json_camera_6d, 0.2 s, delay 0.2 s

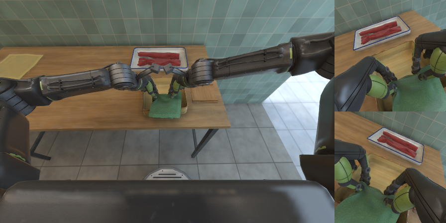R 19 -86 576, -34 59 73, -8 -80 60, 4, tips 13 30 124, 22 48 125, 6 50 125, -10 43 56, -22 42 51. L -58 -81 573, 37 55 74, 7 78 -62, 3, tips 17 -34 125, 24 -51 126, 6 -54 123, -10 -43 56, -22 -42 51. Base. Head 0 57. Camera 541, 0 -54 -84
{"right": {"position": [0.019, -0.086, 0.576], "rotation": [-0.938, -0.145, -0.315, -0.079, -0.795, 0.601], "gripper": 0.004, "thumb": [0.013, 0.030, 0.124], "index": [0.022, 0.048, 0.125], "middle": [0.006, 0.050, 0.125], "ring": [-0.010, 0.043, 0.056], "little": [-0.022, 0.042, 0.051]}, "left": {"position": [-0.058, -0.081, 0.573], "rotation": [0.925, -0.282, -0.252, 0.070, 0.783, -0.618], "gripper": 0.003, "thumb": [0.017, -0.034, 0.125], "index": [0.024, -0.051, 0.126], "middle": [0.006, -0.054, 0.123], "ring": [-0.010, -0.043, 0.056], "little": [-0.022, -0.042, 0.051]}, "base": [0.000, 0.000, 0.000], "head": [-0.002, 0.999]}

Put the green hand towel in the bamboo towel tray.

{"right": {"position": [0.019, -0.092, 0.584], "rotation": [-0.938, -0.148, -0.313, -0.079, -0.789, 0.609], "gripper": 0.000, "thumb": [0.017, 0.051, 0.117], "index": [0.020, 0.037, 0.120], "middle": [0.006, 0.043, 0.120], "ring": [-0.010, 0.043, 0.056], "little": [-0.022, 0.042, 0.051]}, "left": {"position": [-0.059, -0.087, 0.581], "rotation": [0.926, -0.284, -0.251, 0.070, 0.779, -0.624], "gripper": 0.000, "thumb": [0.017, -0.056, 0.116], "index": [0.021, -0.040, 0.121], "middle": [0.006, -0.050, 0.121], "ring": [-0.010, -0.043, 0.056], "little": [-0.021, -0.041, 0.051]}, "base": [0.000, 0.000, 0.000], "head": [-0.002, 0.999]}
